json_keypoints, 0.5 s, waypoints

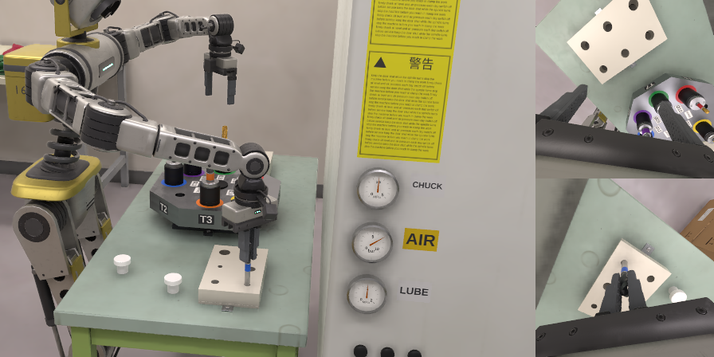R 528 -377 108, 0 0 -100, -68 -73 0, 11. L 346 316 266, 0 0 -100, 68 -73 0, 110. Base. Camera 668 -1637 767, -8 93 -36, 99 10 5
{"right": {"points": [528.1, -376.9, 228.2, 538.1, -365.8, 108.1, 517.2, -388.2, 108.2]}, "left": {"points": [345.9, 315.7, 386.2, 390.0, 268.2, 266.2, 301.9, 363.5, 266.2]}, "base": [0.0, 0.0, 0.000]}

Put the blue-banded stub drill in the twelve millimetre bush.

{"right": {"points": [503.5, -337.0, 303.9, 509.9, -329.1, 184.0, 496.2, -343.7, 183.9]}, "left": {"points": [345.4, 315.9, 386.3, 389.7, 268.4, 266.3, 301.5, 363.7, 266.3]}}
